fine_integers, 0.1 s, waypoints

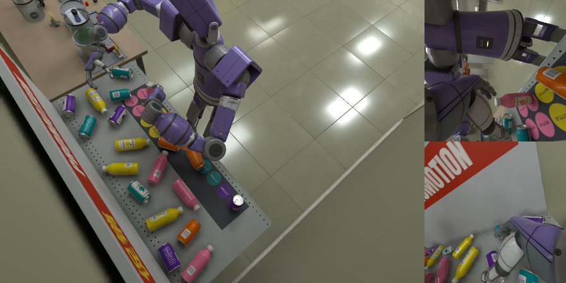R 433 -255 196, 0 87 -49, 97 -12 -22, 78, tips 15 0 124, 21 93 126, 4 93 126, -12 93 122. L 305 -41 200, 17 -71 -68, 97 24 -2, 75, tips 15 -2 125, 21 -92 126, 4 -92 125, -13 -93 122. Base. Camera 569 631 1214, -32 -29 -90, -78 63 7
43294,-25531,19605,-17217,-13385,-7821,7763,1484,30,12447,2096,9278,12552,407,9307,12556,-1239,9296,12187,30506,-4127,20002,14800,19152,-6667,7514,1500,-211,12456,2114,-9213,12555,396,-9237,12540,-1261,-9298,12176,0,0,0

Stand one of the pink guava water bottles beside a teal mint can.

43309,-25531,19712,-17084,-13495,-7803,7762,1491,62,12447,2099,9259,12555,411,9250,12556,-1235,9315,12186,28883,-7672,20352,17531,18477,-6750,7471,1513,-257,12451,2112,-9179,12554,397,-9198,12520,-1259,-9314,12175,-17,-35,-7
